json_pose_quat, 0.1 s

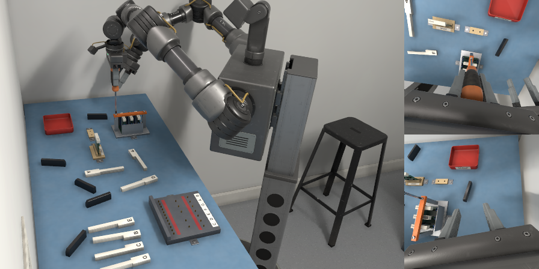R 638 -199 145, 36 46 -81, 78 -62 0, 48. L 567 -39 231, 0 0 -100, 55 -83 0, 29. Base. Camera -78 1337 892, 17 -85 -50, -96 -25 9
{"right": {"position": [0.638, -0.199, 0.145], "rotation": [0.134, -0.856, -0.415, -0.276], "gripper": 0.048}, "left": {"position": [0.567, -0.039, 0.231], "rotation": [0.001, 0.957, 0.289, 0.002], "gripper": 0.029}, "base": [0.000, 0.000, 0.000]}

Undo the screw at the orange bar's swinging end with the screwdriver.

{"right": {"position": [0.639, -0.199, 0.144]}, "left": {"position": [0.567, -0.039, 0.227], "rotation": [0.000, 0.838, 0.545, 0.002], "gripper": 0.000}}
